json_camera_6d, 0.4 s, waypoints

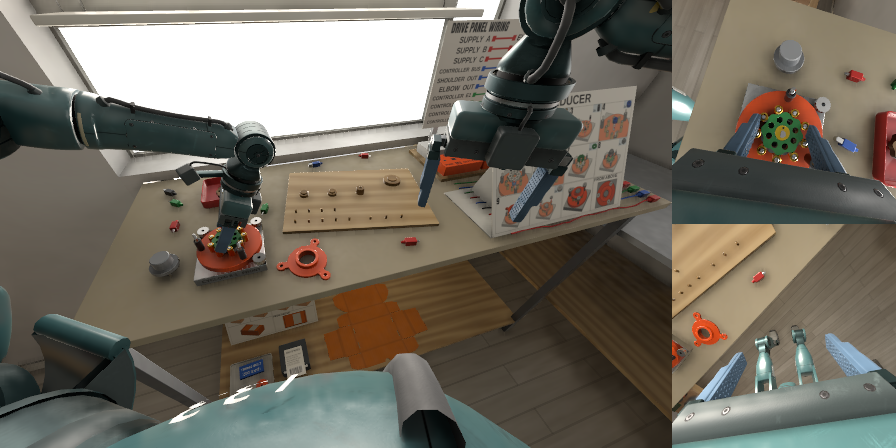R 181 -28 330, 0 73 68, 97 18 -19, 110. L -236 21 506, -48 73 49, -29 -65 70, 64. Base. Camera 424, 0 -73 -68
{"right": {"position": [0.181, -0.028, 0.330], "rotation": [0.261, -0.659, 0.705, 0.965, 0.178, -0.190], "gripper": 0.110}, "left": {"position": [-0.236, 0.021, 0.506], "rotation": [-0.828, -0.189, -0.528, -0.295, -0.654, 0.697], "gripper": 0.064}, "base": [0.000, 0.000, 0.000]}

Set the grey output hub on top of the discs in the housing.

{"right": {"position": [0.181, -0.028, 0.330], "rotation": [0.261, -0.659, 0.705, 0.965, 0.178, -0.190], "gripper": 0.110}, "left": {"position": [-0.240, -0.008, 0.478], "rotation": [-0.835, -0.181, -0.520, -0.291, -0.657, 0.695], "gripper": 0.048}, "base": [0.000, 0.000, 0.000]}
